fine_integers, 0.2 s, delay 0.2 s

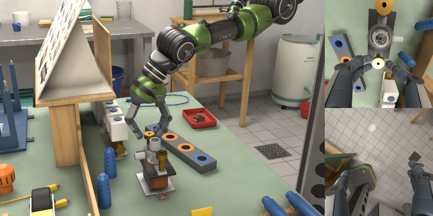R 326 -442 172, 16 -6 -99, -24 -97 3, 126, tips 0 -75 146, 12 74 147, -12 74 147. L 396 584 123, 0 0 -100, 82 57 0, 30, tips 0 24 146, 12 -23 147, -12 -23 147. Base. Camera 121 1376 548, 27 -88 -39, -96 -29 1
32628,-44159,17211,30633,-3666,2577,12610,0,-7485,14559,1151,7363,14674,-1152,7363,14674,39613,58431,12273,-14551,-27826,-14,2959,0,2388,14573,1151,-2277,14667,-1152,-2286,14674,0,0,0

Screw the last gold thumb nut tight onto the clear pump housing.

32642,-44176,17196,30647,-3668,2559,12610,0,-7483,14560,1151,7361,14675,-1152,7361,14675,39750,58526,12134,-13295,-28203,572,1682,0,1617,14575,1152,-1621,14669,-1152,-1599,14679,-14,-6,0
